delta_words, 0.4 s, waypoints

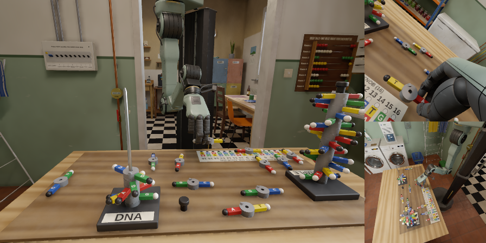R 68 241 646, 0 100 2, 12 2 -99, 9, tips 19 43 148, 31 71 150, 8 71 149, -13 50 68. Base. Camera 342, 0 26 96, 100 -1 0

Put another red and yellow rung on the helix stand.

R up 37 close 9t501513496i499493498m500493497r500501500 B500500500
